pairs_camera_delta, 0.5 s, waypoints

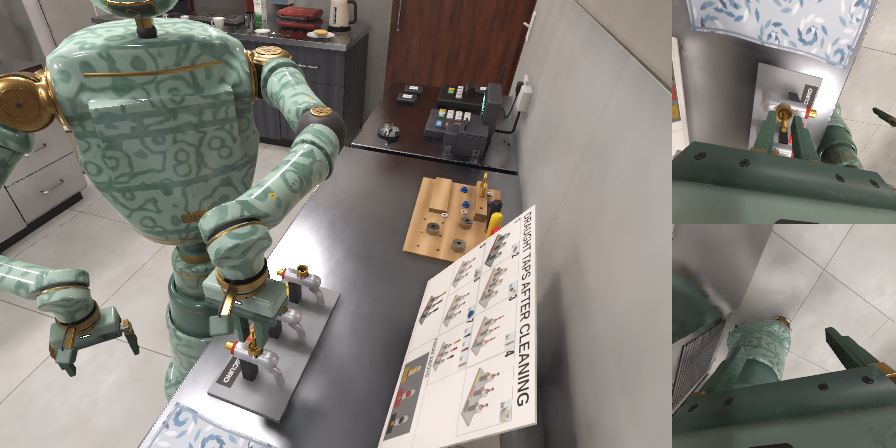R -487 283 821, -3 79 61, -90 25 -35, 110. L -131 177 619, -3 79 61, -94 -23 26, 22. Base. Camera 1561, 2 -79 -61

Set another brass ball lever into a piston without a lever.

R: position x=+0 y=+0 z=+0 | L: position x=+15 y=-52 z=-24 rotation rx=+0.2 ry=-1.8 rz=-1.7 | base forward=+0 left=+0 turn_left=+0.0
